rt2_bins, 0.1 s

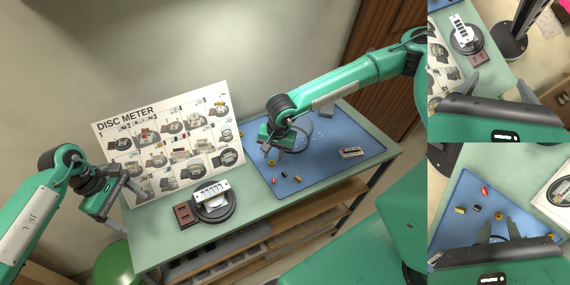R 494 -141 57, 0 0 -100, 76 65 0, 35. L 474 319 168, -34 -35 -87, -72 70 0, 88. Base. Camera 109 242 763, 59 -26 -76, -48 -87 -7

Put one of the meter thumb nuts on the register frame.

0 128 128 128 128 128 128 175 128 123 123 124 131 136 51 128 128 128
